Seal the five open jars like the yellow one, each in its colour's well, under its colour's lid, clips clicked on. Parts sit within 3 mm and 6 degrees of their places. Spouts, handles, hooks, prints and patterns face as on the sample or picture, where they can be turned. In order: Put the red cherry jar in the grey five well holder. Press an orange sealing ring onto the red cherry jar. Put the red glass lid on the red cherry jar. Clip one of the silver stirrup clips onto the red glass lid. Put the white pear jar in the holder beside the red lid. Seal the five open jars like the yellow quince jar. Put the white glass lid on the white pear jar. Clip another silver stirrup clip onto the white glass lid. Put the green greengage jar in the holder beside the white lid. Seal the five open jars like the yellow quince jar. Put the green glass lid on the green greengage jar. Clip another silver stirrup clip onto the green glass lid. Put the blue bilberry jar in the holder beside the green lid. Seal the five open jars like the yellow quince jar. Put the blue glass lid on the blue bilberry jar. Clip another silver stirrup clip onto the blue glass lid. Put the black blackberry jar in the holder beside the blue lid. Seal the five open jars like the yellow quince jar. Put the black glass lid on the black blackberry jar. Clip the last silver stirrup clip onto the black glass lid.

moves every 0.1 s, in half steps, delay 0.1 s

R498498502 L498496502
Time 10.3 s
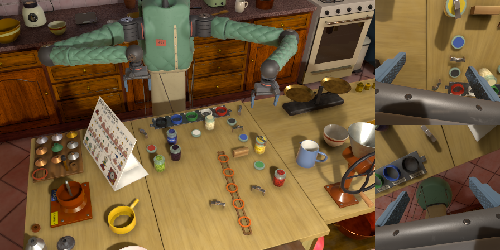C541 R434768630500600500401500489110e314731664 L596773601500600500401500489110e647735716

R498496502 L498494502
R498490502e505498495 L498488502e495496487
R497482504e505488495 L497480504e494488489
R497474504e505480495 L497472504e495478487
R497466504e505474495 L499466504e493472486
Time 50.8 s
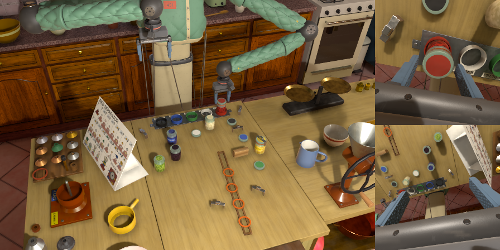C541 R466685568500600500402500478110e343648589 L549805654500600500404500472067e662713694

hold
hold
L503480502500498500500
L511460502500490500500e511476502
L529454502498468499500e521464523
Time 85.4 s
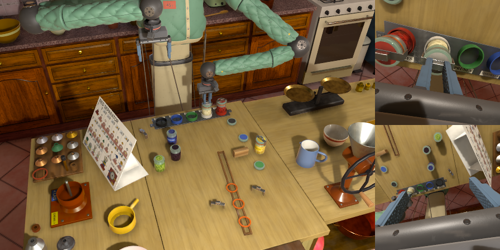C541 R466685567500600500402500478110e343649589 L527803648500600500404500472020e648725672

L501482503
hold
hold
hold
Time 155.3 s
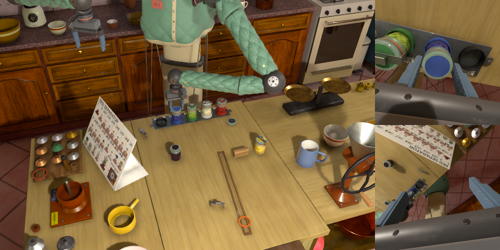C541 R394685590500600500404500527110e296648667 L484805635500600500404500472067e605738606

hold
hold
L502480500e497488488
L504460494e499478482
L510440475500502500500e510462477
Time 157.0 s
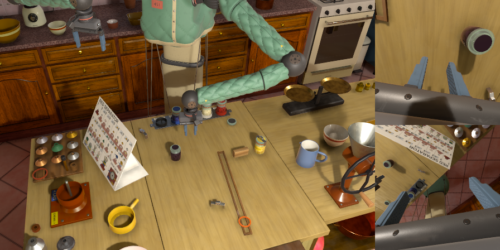C541 R394685590500600500404500527110e296648667 L505799568500600501400500491036e622706599

L539514381498510500500e483492481
L541512377498510500500e478496478
L541512377500510500500e472502476
L541512377498510500500e466502471
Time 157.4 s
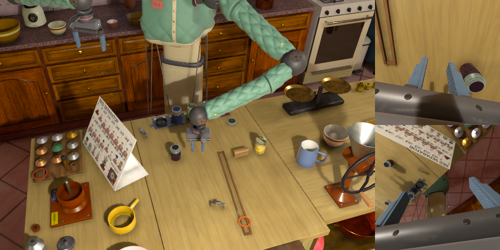C541 R394685590500600500404500527110e296648667 L514802542500600501400500498036e620704596

L537514380498510500500e460506469
L537514382498510500500e454508467
L539514377498510500500
L539512381498510500500
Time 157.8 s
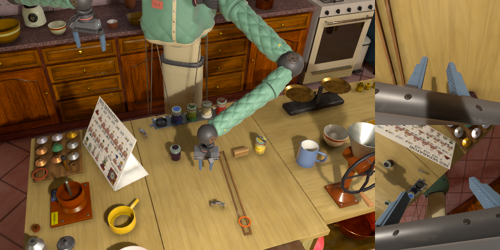C541 R395685590500600500404500527110e296648667 L522806516500600500400500506036e614704590

L539512381498510500500
L536510390498510498500
L531510404498508498500e427514458
L521506431498506500500e438510465
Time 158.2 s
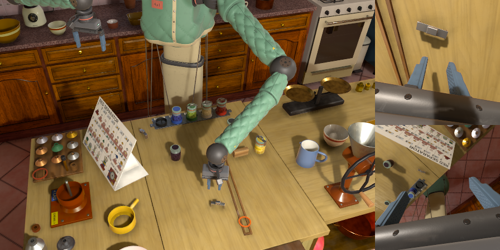C541 R395685590500600500404500527110e296648667 L531809492500600501401500513036e603707584

L514502453498504500500
L507500481
hold
hold
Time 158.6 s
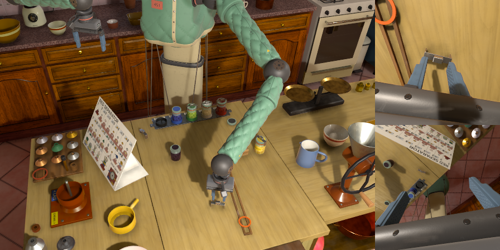C541 R394685590500600500404500527110e296648667 L533811483500600500401500515036e599707582

hold
hold
hold
L496496502
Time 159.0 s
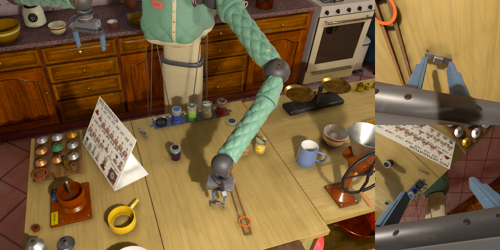C541 R395685590500600500404500527110e296648667 L533811483500600500401500515036e599707582

hold
hold
hold
L499512508500502500500
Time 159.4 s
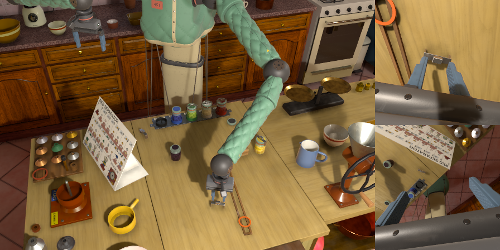C541 R394685590500600500404500527110e296648667 L533810483500600500401500515036e599707581

L499530512500504500500
L499540510500504500500
L500538506500504500464
L500522504
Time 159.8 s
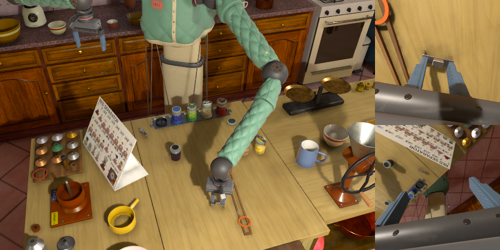C541 R394685590500600500404500527110e296648667 L533818484500600500402500518036e597711582

hold
hold
L500494504
L500476504
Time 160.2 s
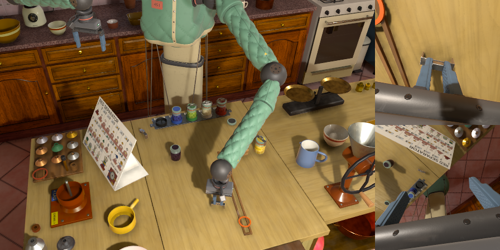C541 R394685590500600500404500527110e296648667 L533819484500600500402500518019e597711582

L498456506
L493428520500498500500e512472495
L487414543500496500500e530464502
L476424576500492500500e539472513
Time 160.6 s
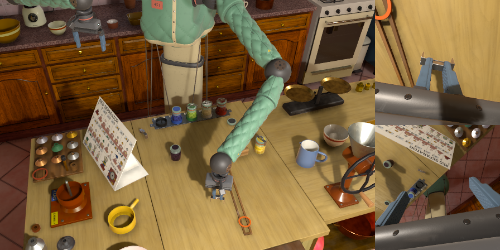C541 R395685590500600500404500527110e296648667 L532809486500600500401500517019e601707583

L466446608500490500500e543484521
L461468621502490500500e536494523
L458480627502490500500e530502522
L457486627502488500500e523506520
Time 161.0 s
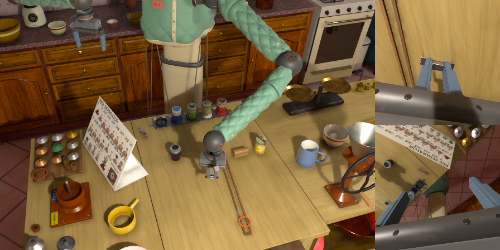C541 R395684590500600500404500527110e296648667 L524799512500600499400500510019e615701590

L457486627502488500500e519504517
L456486631502488500500
L458484629502490500500
R500498504 L458486629500490500500
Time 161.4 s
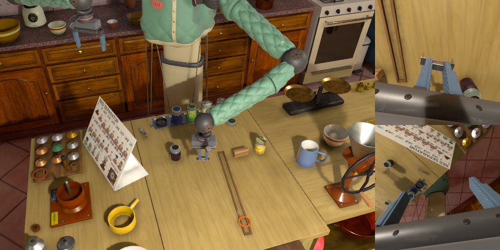C541 R394685590500600500404500527110e296648667 L515796538500600500400500501019e621701595

L458486629500488500500
L456486627502488500500e498514504
L458486629502488500500
L458484627500490500500
